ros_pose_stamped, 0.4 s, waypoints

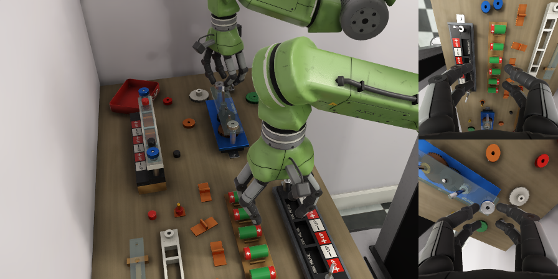R 410 -306 91, 0 0 -100, 53 -84 0, 29, tips 19 -22 146, 18 22 147, -18 21 146, -18 -21 146. L 421 165 150, -1 0 -100, 100 1 -1, 56, tips 18 36 147, 18 -36 147, -18 -36 147, -18 36 147. Base. Camera 587 585 683, -11 -74 -66, -98 17 -3
right_pose: {position: {x: 0.4100, y: -0.3055, z: 0.0908}, orientation: {x: 0.960, y: 0.279, z: 0.000, w: 0.000}}
right_gripper: {position: 0.0285}
right_thumb: {thumb_x: 0.0189, thumb_y: -0.0223, thumb_z: 0.1465}
right_index: {index_x: 0.0184, index_y: 0.0223, index_z: 0.1466}
right_middle: {middle_x: -0.0184, middle_y: 0.0215, middle_z: 0.1461}
right_ring: {ring_x: -0.0184, ring_y: -0.0215, ring_z: 0.1461}
left_pose: {position: {x: 0.4211, y: 0.1655, z: 0.1504}, orientation: {x: -0.705, y: -0.709, z: 0.003, w: 0.001}}
left_gripper: {position: 0.0556}
left_thumb: {thumb_x: 0.0184, thumb_y: 0.0357, thumb_z: 0.1467}
left_index: {index_x: 0.0184, index_y: -0.0359, index_z: 0.1469}
left_middle: {middle_x: -0.0184, middle_y: -0.0359, middle_z: 0.1469}
left_ring: {ring_x: -0.0184, ring_y: 0.0359, ring_z: 0.1468}
base: {forward: 0.0000, left: 0.0000, turn_left: 0.000}

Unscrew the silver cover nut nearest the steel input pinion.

right_pose: {position: {x: 0.4107, y: -0.3067, z: 0.0906}, orientation: {x: 0.955, y: 0.297, z: -0.001, w: 0.000}}
right_gripper: {position: 0.0068}
right_thumb: {thumb_x: 0.0189, thumb_y: -0.0153, thumb_z: 0.1465}
right_index: {index_x: 0.0184, index_y: 0.0152, index_z: 0.1467}
right_middle: {middle_x: -0.0184, middle_y: 0.0160, middle_z: 0.1461}
right_ring: {ring_x: -0.0184, ring_y: -0.0161, ring_z: 0.1461}
left_pose: {position: {x: 0.4210, y: 0.1656, z: 0.1505}, orientation: {x: -0.705, y: -0.709, z: 0.003, w: 0.001}}
left_gripper: {position: 0.0563}
left_thumb: {thumb_x: 0.0184, thumb_y: 0.0364, thumb_z: 0.1469}
left_index: {index_x: 0.0184, index_y: -0.0364, index_z: 0.1469}
left_middle: {middle_x: -0.0184, middle_y: -0.0364, middle_z: 0.1469}
left_ring: {ring_x: -0.0184, ring_y: 0.0365, ring_z: 0.1469}
base: {forward: 0.0000, left: -0.0001, turn_left: 0.000}
